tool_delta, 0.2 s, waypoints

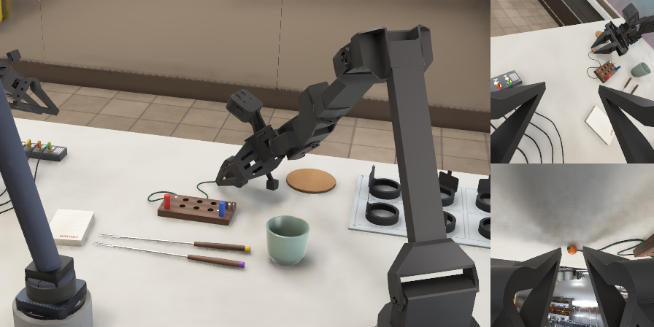R -11 663 1287, -65 64 41, -53 1 -85, 27. L -313 533 1249, 72 64 25, 55 -32 -77, 66. Camera 680, 2 44 90, 100 -4 0

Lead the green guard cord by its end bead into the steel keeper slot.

R501500501498501501492 L500499500500500500500
